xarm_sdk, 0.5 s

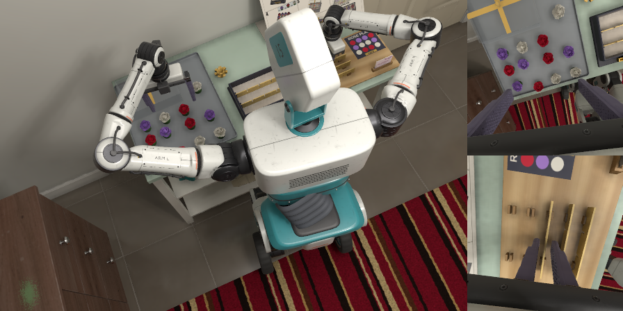R 484 -244 39, 0 0 -100, -99 -15 0, 22. L 344 356 270, 0 0 -100, 0 -100 0, 128. Base. Camera -426 207 1461, 40 0 -92, -24 -96 -11
right.set_servo_cartesian([484.4, -243.9, 38.8, -179.9, 0.1, -81.4])
right.set_gripper_position(149)
left.set_servo_cartesian([343.8, 356.3, 269.8, -180.0, 0.0, 0.1])
left.set_gripper_position(850)
base.move(0.0, 0.0, 0.0)

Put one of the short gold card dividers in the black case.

right.set_servo_cartesian([484.4, -243.9, 31.7, -179.8, 0.1, -81.4])
right.set_gripper_position(3)
left.set_servo_cartesian([343.8, 356.4, 269.8, -180.0, 0.0, 0.1])
